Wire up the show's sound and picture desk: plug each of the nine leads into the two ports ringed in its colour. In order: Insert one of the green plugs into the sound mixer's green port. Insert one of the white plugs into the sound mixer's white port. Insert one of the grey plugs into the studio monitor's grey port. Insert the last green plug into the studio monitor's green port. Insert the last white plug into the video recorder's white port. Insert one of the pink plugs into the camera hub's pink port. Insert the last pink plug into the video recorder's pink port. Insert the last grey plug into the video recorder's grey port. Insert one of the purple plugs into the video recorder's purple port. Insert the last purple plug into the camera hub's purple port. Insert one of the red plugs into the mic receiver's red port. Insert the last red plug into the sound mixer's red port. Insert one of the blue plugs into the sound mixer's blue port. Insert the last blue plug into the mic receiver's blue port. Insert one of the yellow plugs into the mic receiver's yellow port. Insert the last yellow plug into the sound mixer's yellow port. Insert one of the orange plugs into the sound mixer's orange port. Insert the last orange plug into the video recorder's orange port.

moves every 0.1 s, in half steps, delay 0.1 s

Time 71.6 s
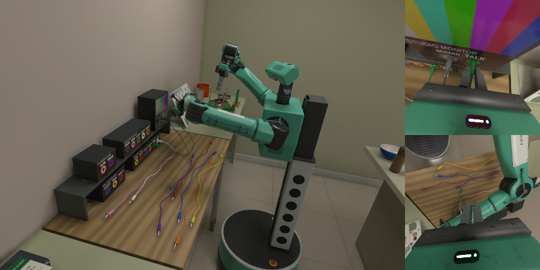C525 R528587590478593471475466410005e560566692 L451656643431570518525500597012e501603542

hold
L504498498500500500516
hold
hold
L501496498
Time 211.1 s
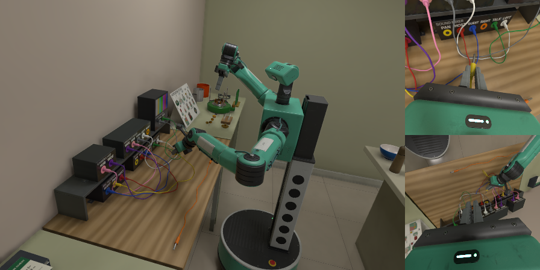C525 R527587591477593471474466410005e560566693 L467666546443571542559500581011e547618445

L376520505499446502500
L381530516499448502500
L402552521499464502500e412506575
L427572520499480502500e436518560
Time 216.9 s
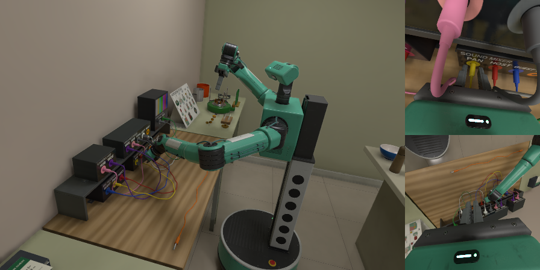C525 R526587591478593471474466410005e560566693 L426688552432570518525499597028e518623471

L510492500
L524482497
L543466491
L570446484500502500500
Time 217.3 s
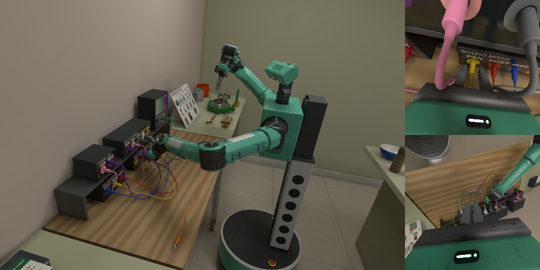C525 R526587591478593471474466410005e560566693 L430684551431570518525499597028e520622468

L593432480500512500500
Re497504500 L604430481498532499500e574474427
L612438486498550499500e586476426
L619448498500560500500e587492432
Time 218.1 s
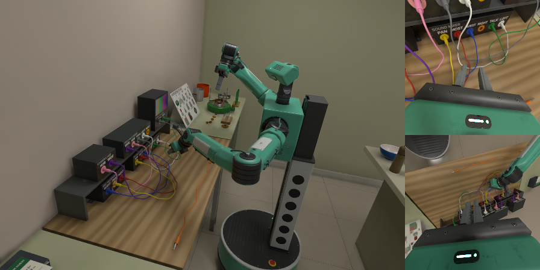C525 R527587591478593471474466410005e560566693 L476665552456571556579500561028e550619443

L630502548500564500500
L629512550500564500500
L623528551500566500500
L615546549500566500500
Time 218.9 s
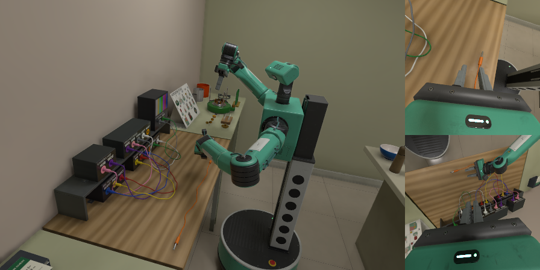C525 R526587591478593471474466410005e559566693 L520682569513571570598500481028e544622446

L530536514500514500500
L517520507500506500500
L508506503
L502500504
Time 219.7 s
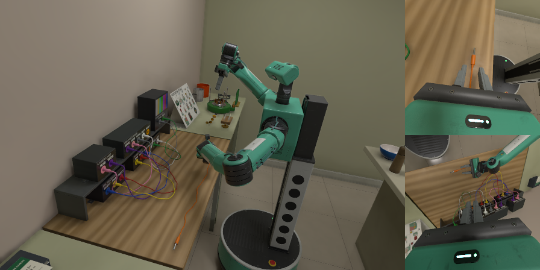C525 R526587591478593471474466410005e559566693 L524687571518570569597500475028e541623449

L509510529
L513520541498498499500
L513528544
L510528534
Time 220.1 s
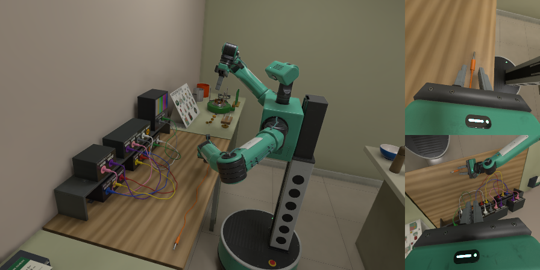C525 R526587591478593471474466410005e559566693 L526691579518571568597500475028e534624454

L508524520
L505516511
L504508505
hold
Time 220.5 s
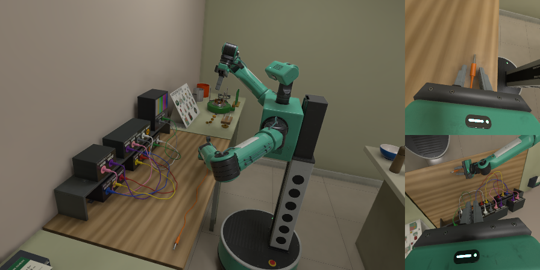C525 R527587591478593471474466410005e559566693 L526695581518571569597500475028e530626457

hold
L502500501499500502471
hold
hold
hold
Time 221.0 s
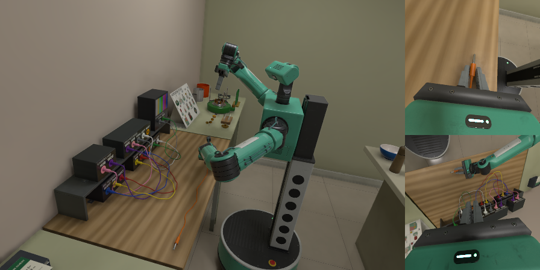C525 R527587591477593471474466410005e559566693 L526695581517571568597500475012e530626457

hold
hold
hold
L496486499
L489466495500496500500
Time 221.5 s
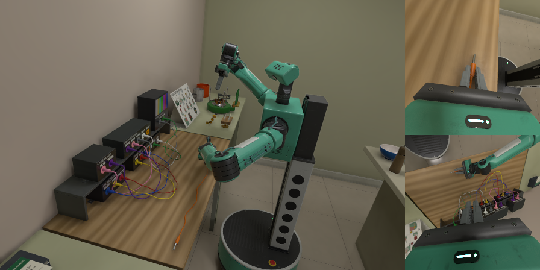C525 R527587591478593471474466410005e559566693 L526695581518571568597500475011e530625457

Re497502498 L475434487500484500500e526472477
L461408482500468500500e540464464
L447396482502452501500e543464467
L435402488500442500500
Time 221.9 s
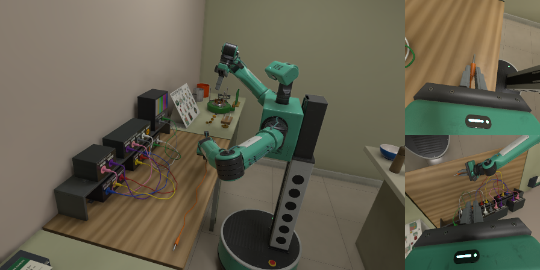C525 R526587591478593471474466410005e559566693 L519681578506571570600500491011e538619451

L414420500500438500500
L397444510500436500500
L386466522502436501500
L383482530502436501500e433486560
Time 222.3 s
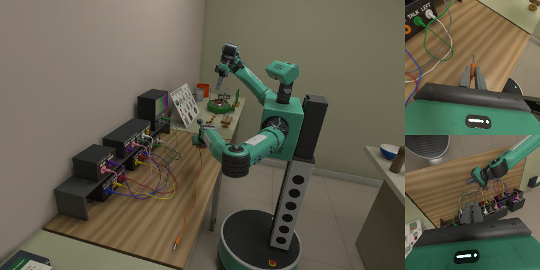C525 R526587591477593471474466410005e559566693 L500666578475571566594500535011e534615454

L384494533500436500500e424488573
L385498534500434500500e421490584
L386502532500434500500
L389506529499436502500
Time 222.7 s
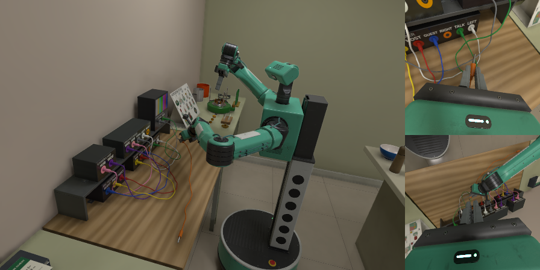C525 R526587591478593471474466410005e559566693 L475665585449571549568499573011e519613470

L394516525499436502500e432508599
L403532522500438500500e439512604
L424560517500456500500
L446586513500478500500
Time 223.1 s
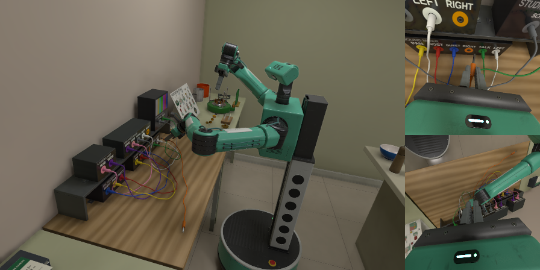C525 R526587591478593471474466410005e559566693 L453669590433571522531499595011e507616489

L467588509
L480570503e490536525
L493544503498500499500
L499522502
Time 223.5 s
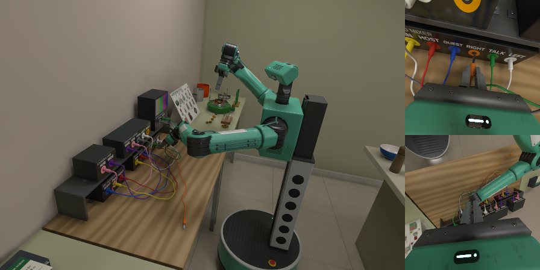C525 R526587591478593471474466410005e559566693 L446685591432570518526499597011e505623494

hold
hold
L502498501
hold
hold
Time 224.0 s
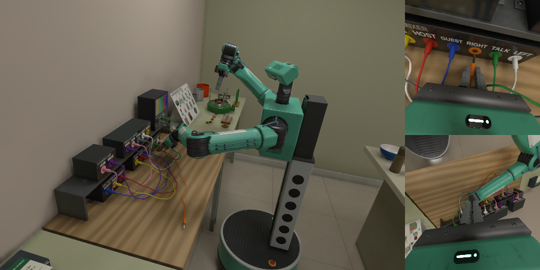C525 R527587591478593471474466410005e559566693 L446687591432571518526500597011e505624494

L499498502
L493498503
L490498503
L491498506
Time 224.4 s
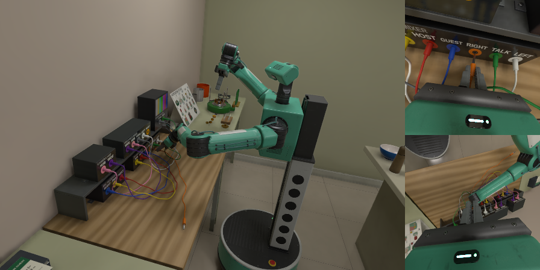C525 R527587591478593471474466410005e559566693 L444687592432571518525500597011e504624495

L491498506
L492498504
L496496502
L499496502
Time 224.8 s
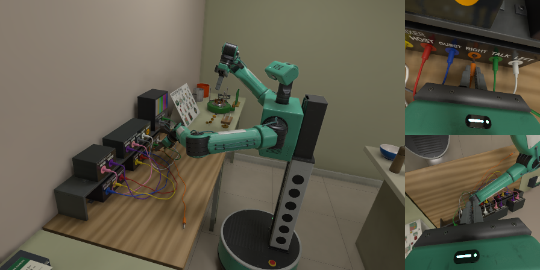C525 R526587591478593471474466410005e559566693 L442687592432571518525500597011e504624496

hold
hold
L495498504500500503500
L487496505
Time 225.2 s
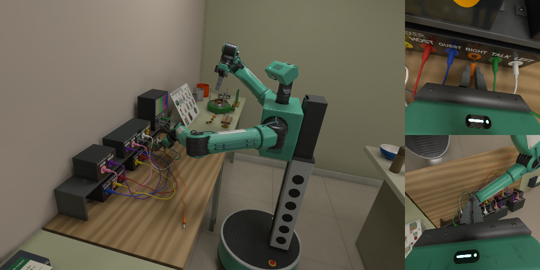C525 R527587591478593471474466410005e559566693 L442687592432571518525500597011e504624496

L480496508500500503500
L474496509500500503500
L471496509
L469494510501500506500
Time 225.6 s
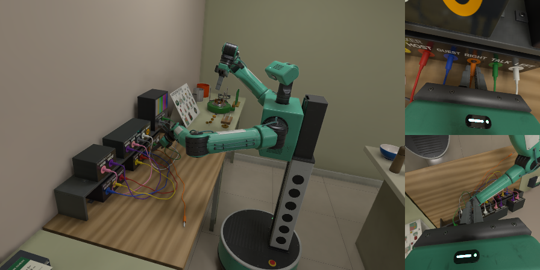C525 R527587591477593471474466410005e559566693 L437687594432571518525500597011e503625498

L477494508
L482494504
hold
hold
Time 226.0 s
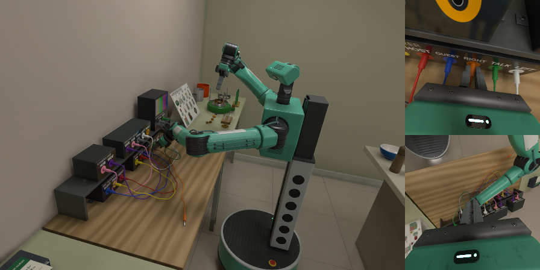C525 R527587591477593471474466410005e559566693 L437687594432571517525500597011e503625499

L496496502502500504500
L508496499500500503500e502496494
hold
L510496500
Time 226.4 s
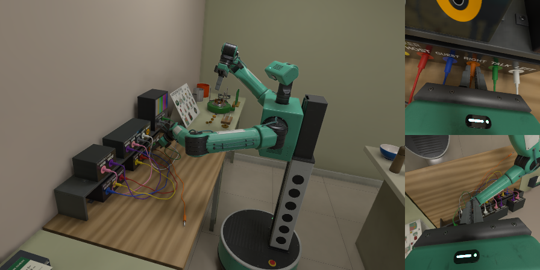C525 R526587591478593471474466410005e559566693 L437687594431570517525501597011e503624499

hold
hold
L504496501
hold
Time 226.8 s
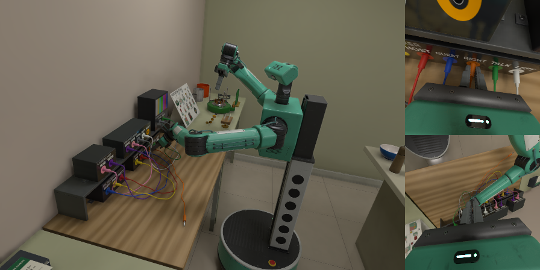C525 R526587591478593471474466410005e559566693 L437687594431570518525500597011e503624499

hold
hold
L503498500
hold
hold
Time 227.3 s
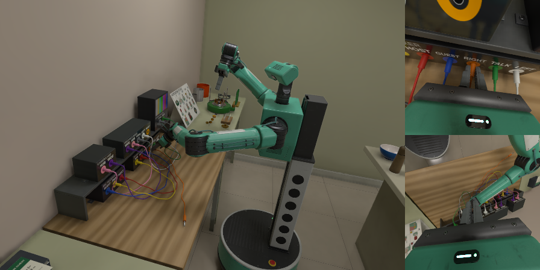C525 R527587591477593471474466410005e559566693 L437687594431570518525500597011e503624499

hold
L503498500500500500517
hold
hold
L513490499
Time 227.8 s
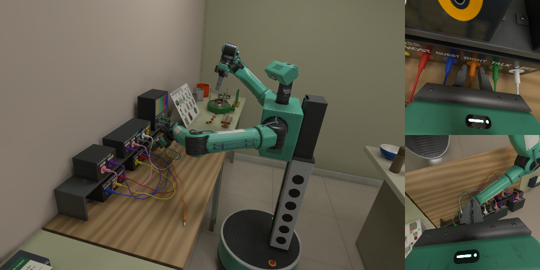C525 R527587591478593471474466410005e559566693 L437687594431570518525500597028e503624498

L525480496
L550462489
L577442481500498500500e514472466
L596432472500486500500e513466468
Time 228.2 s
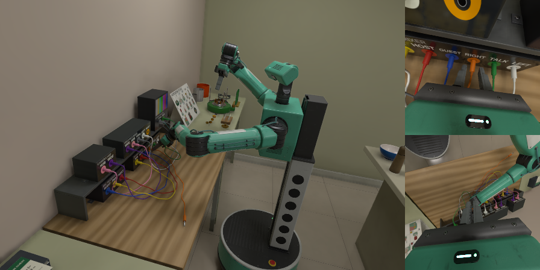C525 R526587591478593471474466410005e559566693 L444682592431570518525500597028e505621493

L604432468500470500500e506466487
L601440451500458500500
L592450428498452499500
L574462403500450497500
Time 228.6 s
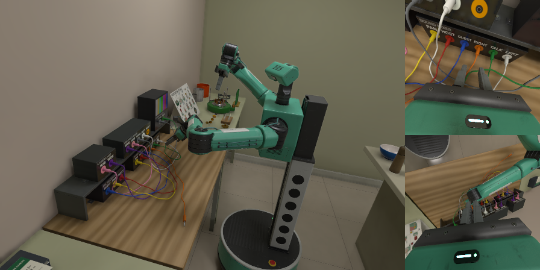C525 R527587591478593471474466410005e560567692 L464669583428570503504500600028e507616489

L556478383500448500500e523492457
L541490370500448500500e532494442
L533496367498448499500
L529500366498448499500
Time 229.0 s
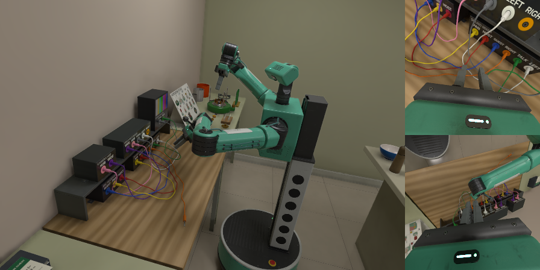C525 R527587591477593471474466410005e559566693 L475665559432570478468499595028e514615477

L529500366500448500500
L530498367500448500500e554506430
L533498367498448499500e557506433
L532498368498448499500e562508433
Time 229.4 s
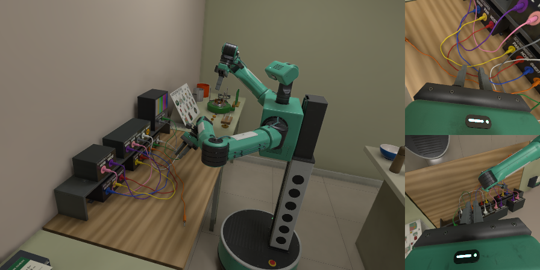C525 R526587591478593471474466410005e559566693 L480665531444570455437499577028e525617462

L532500368500448500500e568512435
L531502370500448500500e570508442
L532506371500448500500e570498449
L531520377500448500500e566498456
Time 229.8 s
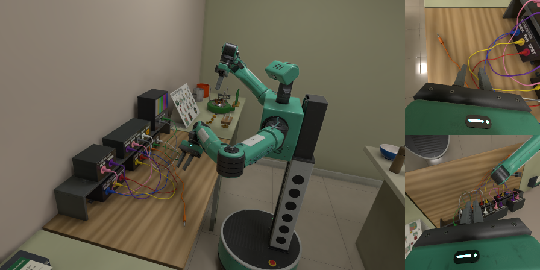C525 R527587591478593471474466410005e560567693 L486666503465571439413499549028e540618449

L530536384500450500500
L528558395498452499500
L526572408498452499500
L519570428500462500500
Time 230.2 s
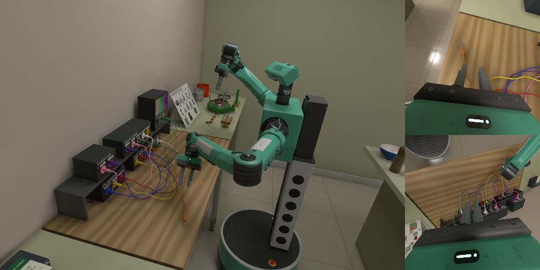C525 R527587591477593471474466410005e560567693 L492676480489571430401499515028e551621443

L514558449500474500500
L510538468500486500500
L507520483
L505508493
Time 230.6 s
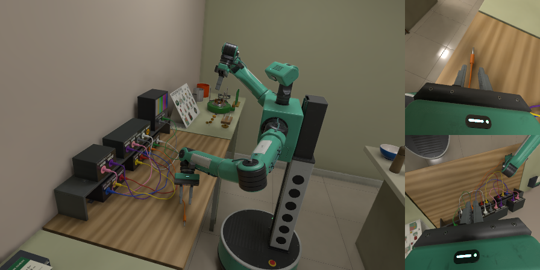C525 R526587591478593471474466410005e560567693 L494687469501571429400500498028e554623441

hold
L500498503
hold
hold
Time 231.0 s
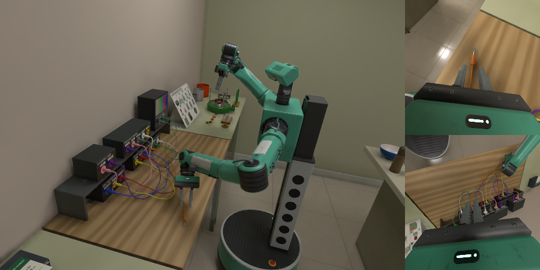C525 R527587591478593471474466410005e560567693 L494688469501571429400500498028e554623441

hold
L501500488500498500500
L501506474500496500500
L502516462500494500500
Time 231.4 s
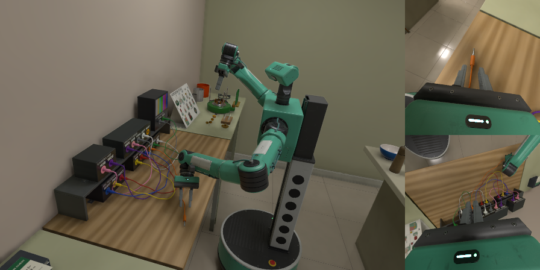C525 R526587591478593471474466410005e560567693 L494688466502571429400500496028e555623441

L503524461500494500500
L504528471
L503524482
L501514491499500502500
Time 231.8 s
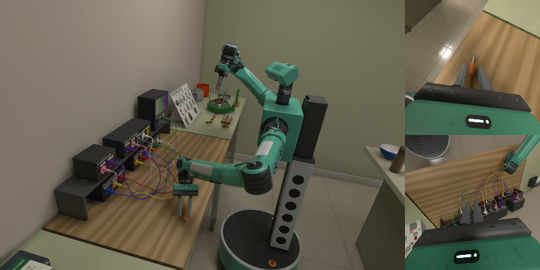C525 R527587591478593471474466410005e560567693 L494694460504571430400500494028e557624440

L502504497
L503500500
hold
L502498501500500500471
hold
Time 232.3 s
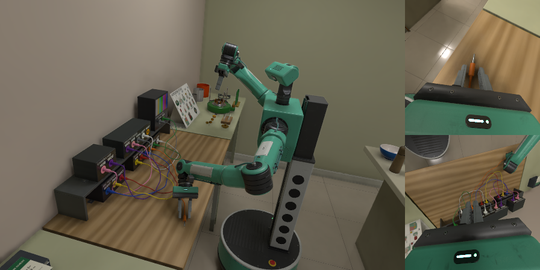C525 R527587591478593471474466410005e560567693 L494695459504570429400500494028e557624440

hold
hold
hold
hold
L502484511
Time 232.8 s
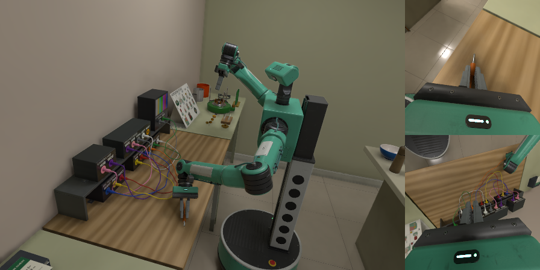C525 R526587591478593471474466410005e560567693 L494695459504571429400500494011e557624440

L499468522500502500500e490490503
L496438541500512500500e490486503
L491414557500524500500
L486402571500538500500
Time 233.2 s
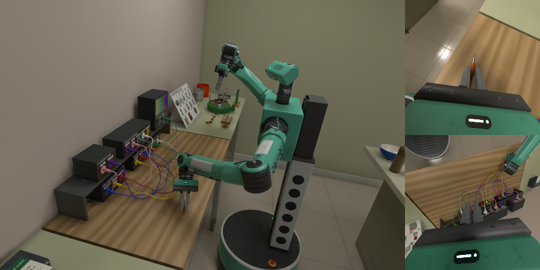C525 R526587591478593471474466410005e559566693 L493684467498571429400500502011e556622440

L483402579500548500500
L480414591499550502500
L478428604497552500500
L474448616498552499500e441478532
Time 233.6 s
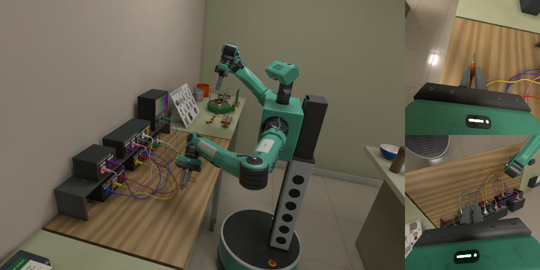C525 R527587591478593471474466410005e559566693 L488666485473570434407499537011e551620443

L472464622500552500500e435474540
L470474626500552500500e433476543
L470480628500552500500e432478547
L472482630500552500500e433478553
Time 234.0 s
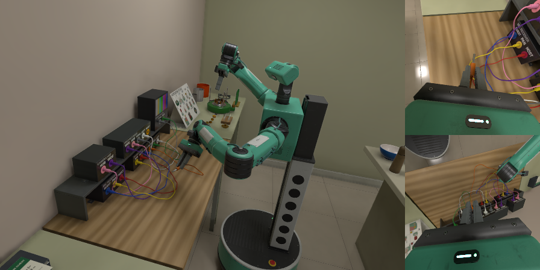C525 R526587591478593471474466410005e559566693 L482661511451570448428500569011e537614452

L474482631502552501500e438476557
L474482631502552501500
L474480631500552500500
L474480631500552500500
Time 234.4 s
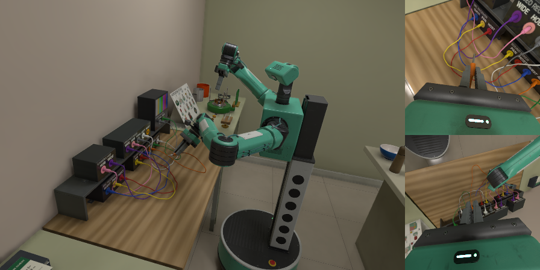C525 R527587591478593471474466410005e559566693 L476657539436570470458501591011e524610464

L474480631502554501500e456482559
L471482631502554501500e460482557
L463484628502552501500e462486557
L445490616500552500500
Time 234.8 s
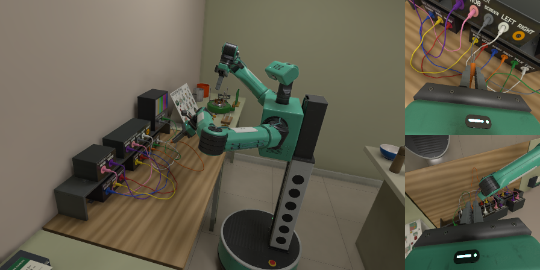C525 R527587591477593471474466410005e559566693 L469654566429571496494501600011e515606476

L425494599500550500500
L414502574503540500500
L412506548502526501500e484510523
L427506527502514501500e487504522
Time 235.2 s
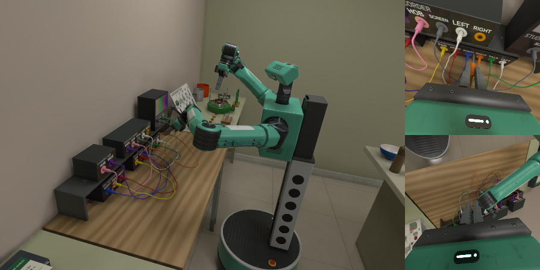C525 R526587591478593471474466410005e559566693 L452655582432571516523501597011e511608483

L445502515
L468502507
L484500501
hold
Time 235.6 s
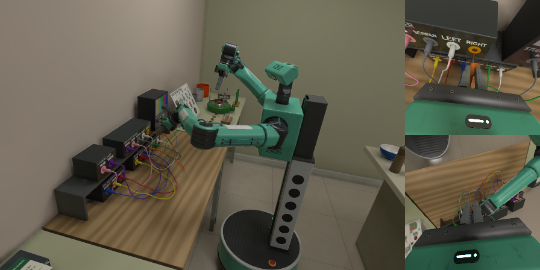C525 R527587591478593471474466410005e559566693 L444656585432571518526500597011e509608486

L500498500
hold
hold
hold
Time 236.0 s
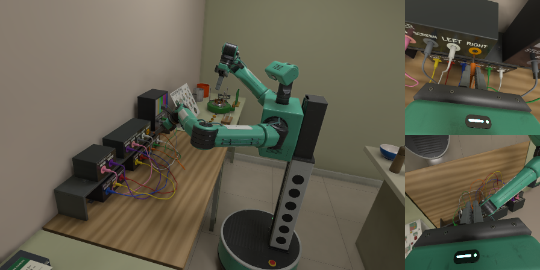C525 R527587591478593471474466410005e559566693 L444656584432571518525500597011e509608486

hold
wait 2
L499500502
L495500504
L491500506
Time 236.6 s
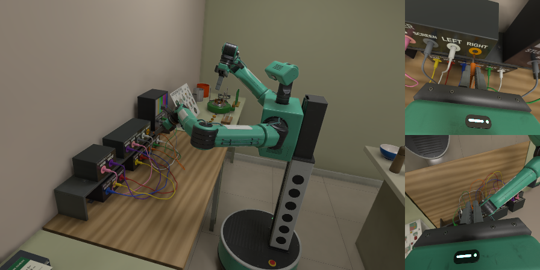C525 R527587591478593471474466410005e559566693 L443656585432571518525500597011e509608487

L491498506
L490498503
L492496504
hold
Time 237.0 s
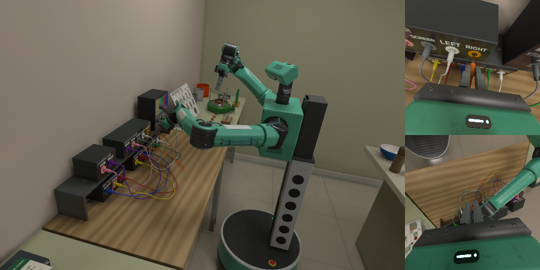C525 R527587591477593471474466410005e559566693 L441656585432571518526500597011e508609488

L499498502
hold
hold
L493498503
L487498505
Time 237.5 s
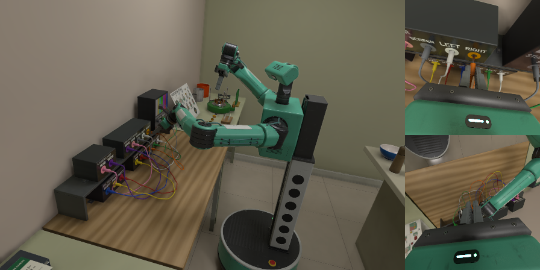C525 R527587591478593471474466410005e559566693 L440656586432571518526500597011e508609488

L478498507
L473498508500500503500
L467498509
L467498509
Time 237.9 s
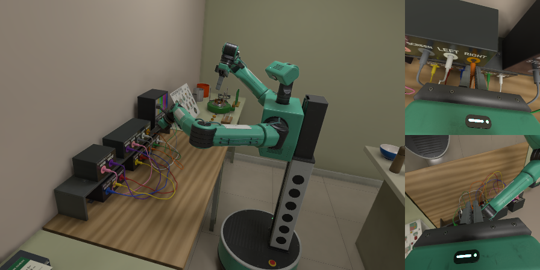C525 R527587591477593471474466410005e559566693 L437656587432571518526500597011e507609490

L470498508501500506500
L479498505
hold
hold
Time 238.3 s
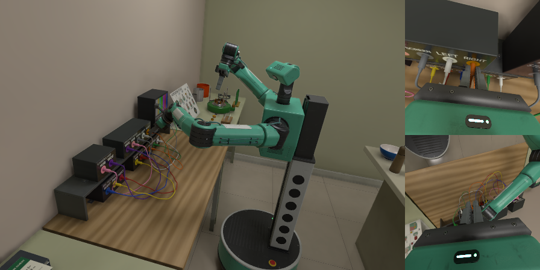C525 R527587591477593471474466410005e559566693 L435656587432571518526500597011e507610491

hold
hold
L496498502500498503500
L507498500
